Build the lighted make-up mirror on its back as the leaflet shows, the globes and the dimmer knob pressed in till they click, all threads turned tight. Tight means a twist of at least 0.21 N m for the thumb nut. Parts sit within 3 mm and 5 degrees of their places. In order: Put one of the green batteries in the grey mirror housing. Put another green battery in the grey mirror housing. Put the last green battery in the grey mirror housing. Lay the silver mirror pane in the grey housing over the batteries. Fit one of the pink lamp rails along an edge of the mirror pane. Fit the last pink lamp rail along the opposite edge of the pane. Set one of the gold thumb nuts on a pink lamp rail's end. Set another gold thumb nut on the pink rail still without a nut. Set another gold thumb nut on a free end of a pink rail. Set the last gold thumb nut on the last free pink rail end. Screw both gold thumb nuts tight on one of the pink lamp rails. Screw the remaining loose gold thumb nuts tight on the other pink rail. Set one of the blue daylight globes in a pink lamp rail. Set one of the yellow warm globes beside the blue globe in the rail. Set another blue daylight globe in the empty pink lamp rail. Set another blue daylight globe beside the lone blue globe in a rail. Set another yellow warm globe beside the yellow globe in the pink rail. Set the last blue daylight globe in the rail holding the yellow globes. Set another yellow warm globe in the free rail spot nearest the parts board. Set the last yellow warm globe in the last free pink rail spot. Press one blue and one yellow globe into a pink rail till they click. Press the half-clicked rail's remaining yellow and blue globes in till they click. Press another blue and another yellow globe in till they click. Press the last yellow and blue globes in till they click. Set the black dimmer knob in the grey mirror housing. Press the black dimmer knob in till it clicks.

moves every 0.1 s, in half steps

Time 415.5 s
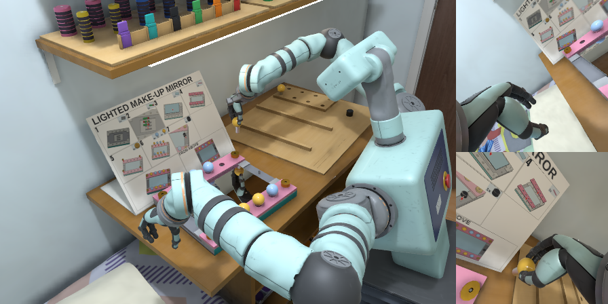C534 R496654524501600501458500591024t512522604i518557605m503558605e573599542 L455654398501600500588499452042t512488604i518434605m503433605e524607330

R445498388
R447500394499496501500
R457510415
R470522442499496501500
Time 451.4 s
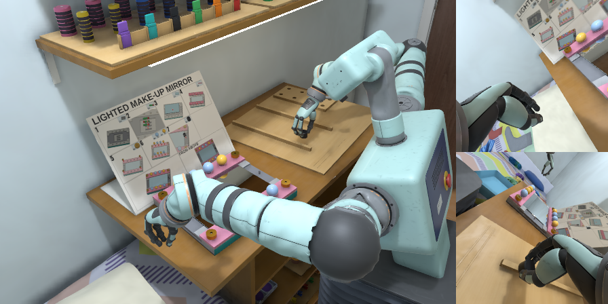C534 R552671527502600500414501449019t512523604i518554606m504556605e641616558 L456653397499600500588501453005t513469604i518452605m503452605e530594336

R402494406500510503500
R405494406500512503500
R405494406500516503500
R405496408499520501500
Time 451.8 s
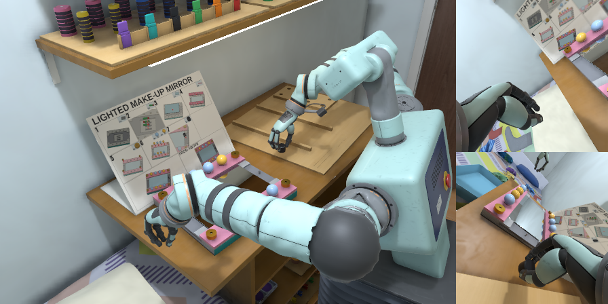C534 R531670507501600501409501457019t512523604i518554606m504556605e608616563 L456653397499600500588500453005t513469604i518452605m503452605e530594336

R409496413499522501500e357486468
R429502429500520503500
R456510453500512503500
R480512477500506503500
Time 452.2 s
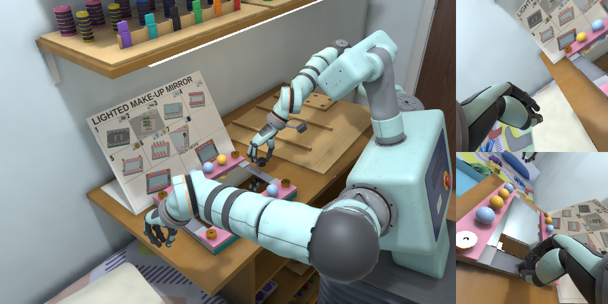C534 R515671491502600500405502470019t512523604i518554606m504556605e583614555 L456654397499600500588500453005t513469604i518452605m503452605e530594336

R494504494t502513496i500491497m500495498
R500500500t502511497i500493497m500496498
R501498499
Ri499493498m500496499
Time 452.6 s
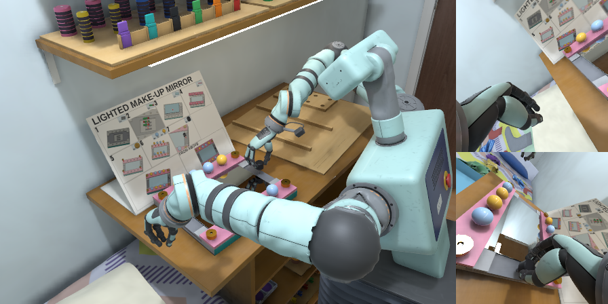C534 R514672490501600500404501471019t513523604i518554605m504556605e582614555 L456653397499600500588501453005t513469604i518452605m503452605e530594336

hold
hold
hold
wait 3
R503498503
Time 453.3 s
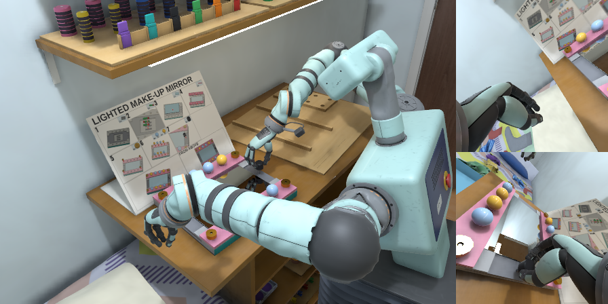C534 R514672490501600500404501471019t513523604i518554605m503556605e582614555 L456654397499600500588501453005t513469604i518452605m503452605e530594336

hold
hold
hold
R503504497
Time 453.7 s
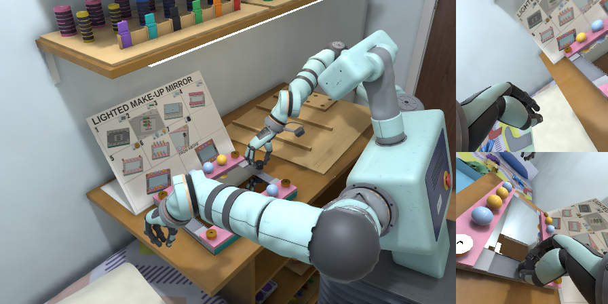C534 R514673491501600500404501471019t513523604i518554605m503556605e582615555 L456654397499600500588501453005t513469604i518452605m503452605e530594336

R504510496
R504512499
R503510500
R503510500
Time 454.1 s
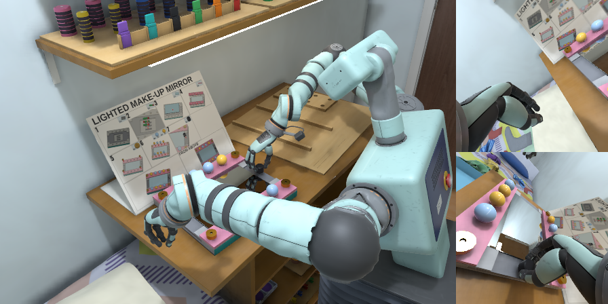C534 R514676490501600500404501471019t513523604i518554605m503556605e581616555 L456654397499600500588500453005t513469604i518452605m503452605e530594336

R503512500
R503508500
hold
hold
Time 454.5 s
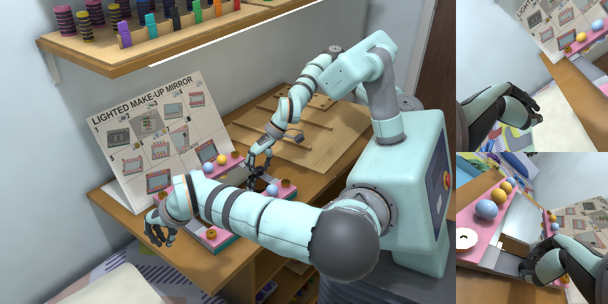C534 R514678490501600500404501471019t513523604i518554606m503556605e580618555 L456654397499600500588501453005t513469604i518452605m503452605e530594336

hold
hold
Rt500505499i500496499m500498499
Rt500501500i500500501m500499500
Rt500499500i500501500m500501500
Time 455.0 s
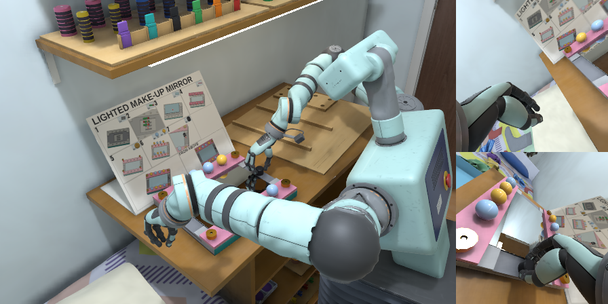C534 R514677490501600500404501471020t513522604i518555606m503556605e580618555 L456654397499600500588501453005t513469604i518452605m503452605e530594336

Rt500498500i500502500m500502500
Rt500498500i500502499m500503500
R503498500t500497500i500503500m500503500
Rt500495500i500507500m500505500
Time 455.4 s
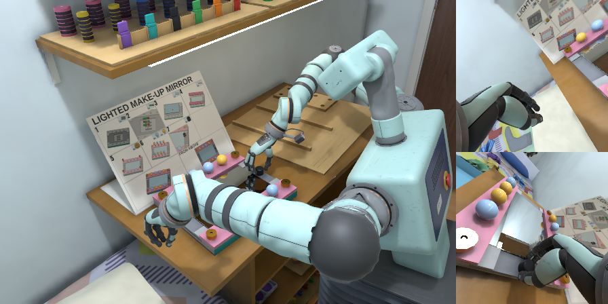C534 R514678490501600500404501471026t513520604i518558606m503559606e580618555 L456654397499600500588501453005t513469604i518452605m503452605e530594336

Rt500496500i500506500
hold
Ri500501500
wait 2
R503490500
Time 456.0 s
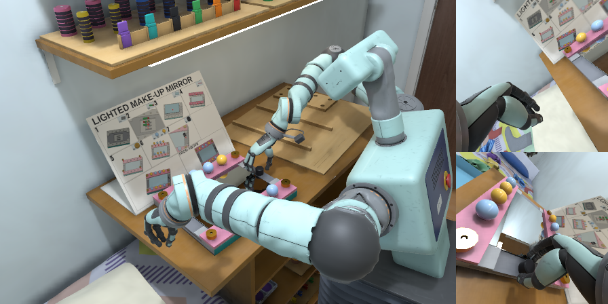C534 R514678490501600500404501471034t513516604i518563606m503563606e580618555 L456654397499600500588501453005t513469604i518452605m503452605e530594336

R503478500
R503470500
R503470500
R503476500
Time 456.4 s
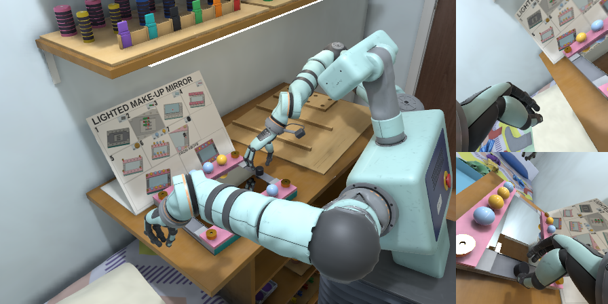C534 R514673490501600500404501471034t513516604i518563606m503563606e581615555 L456654397499600500588501453005t513469604i518452605m503452605e530594336

hold
hold
hold
Rt500513500i500488499m500487499
R503496500t500514500i500485499m500485499
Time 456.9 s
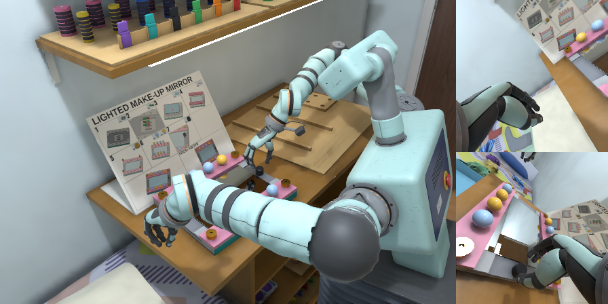C534 R514671490501600500404501471033t513517604i518563606m503563606e582614555 L456654397499600500588500453005t513469604i518452605m503452605e530594336

Rm500487500
Rm500494500
hold
hold
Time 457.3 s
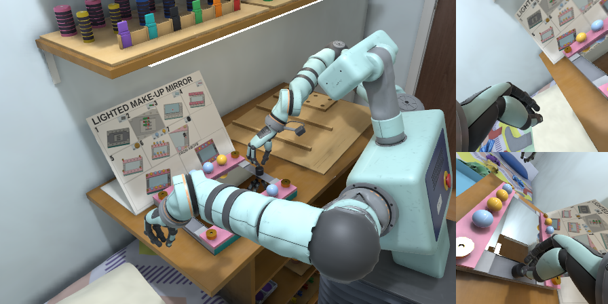C534 R514671490501600500404501471005t513530604i518548605m503548605e582614555 L456654397499600500588501453005t513469604i518452605m503452605e530594336

hold
Ri500500501
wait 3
R503504500
R503512500
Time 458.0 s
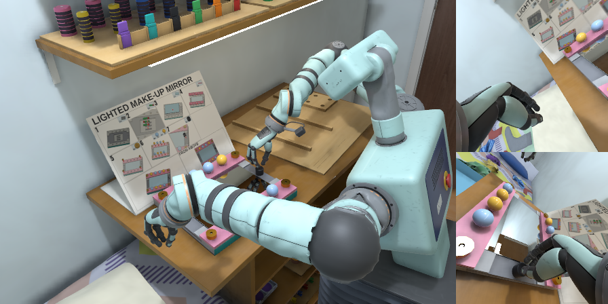C534 R514672490501600500404501471005t513530604i518548606m503548605e582614555 L456654397499600500588501453005t513469604i518452605m503452605e530594336

R503514500
R501514501
R501520501
R504526501i499500499
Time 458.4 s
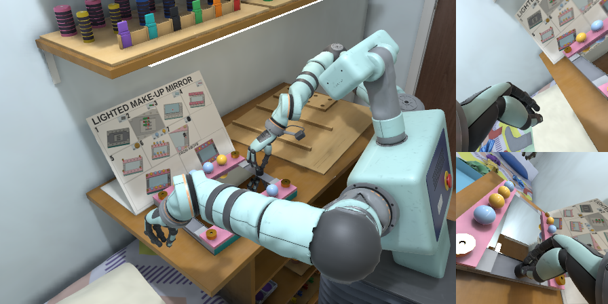C534 R514675490499600500404500471005t512530604i518547605m503547605e581616555 L456653396499600500588501453005t513469604i518452605m503452605e530594336

R504526504t500501500i499501500
R504522504t501502500m501501501
R504500504t502504500i500502500m501503502
R504476504t503505500i500502501m501504503
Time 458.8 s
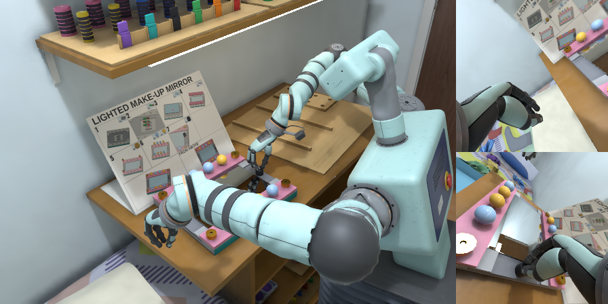C534 R514674490500600500404500471004t513532605i517548605m504548606e581616555 L456654397500600500588500453005t513469604i518452605m503452605e529594336

R503456503t502503500 L503492500500500500500
R504448499t500499500i500499501m499500500
R506464497i500498500m499498499 L506494497
Rt499497500m499498498
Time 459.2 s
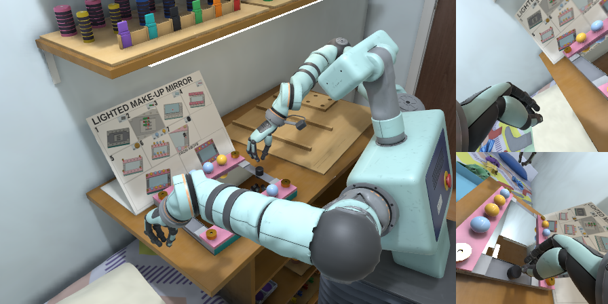C534 R515666490500600500404500471004t514532605i517548606m503549606e583611554 L456653396500600500588500453005t513469604i518452605m503452605e530594336

R501496501
R501496501t499499500m500499499
hold
hold
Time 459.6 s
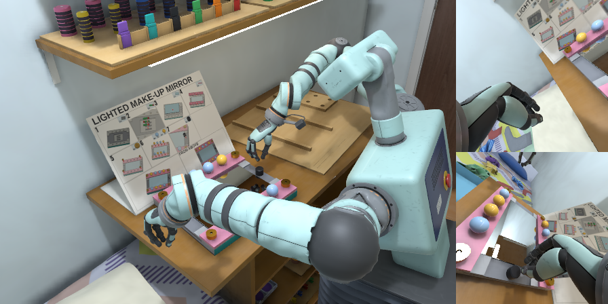C534 R514666490501600500404501471005t513531605i517548606m503548605e583611554 L456653397500600500588500453005t513469604i518452605m503452605e530594336

hold
hold
R501474501t500497500i500503500m500502500
R503446500t500492500i500508500m500508500
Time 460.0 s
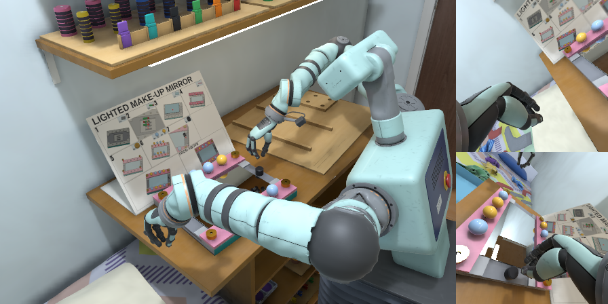C534 R514662490501600500404501471007t513530605i517549606m503549605e583610554 L456654397500600500588500453005t513469604i518452605m503452605e530594336

R511426497t500487500i500514500m500513500
R523422497t500483500i500517500m500517500
R549440493t500481500i500518500m500518500
R574466488t500483500i500516500m500516500e550474504
